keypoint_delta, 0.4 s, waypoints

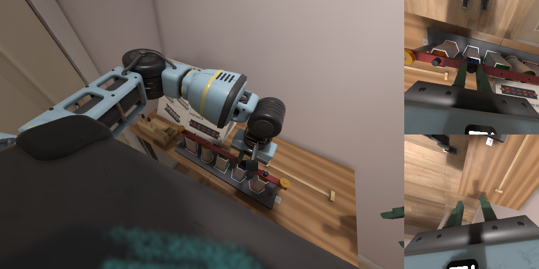R 406 340 27, 0 100 0, 6 0 100, 38. L 145 423 224, 1 100 0, -83 0 55, 22. Base. Head 28 51. Camera 551, 0 77 63, 100 0 0

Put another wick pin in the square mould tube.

R500500500 L495482503500500500500500500 B500500500 E499500
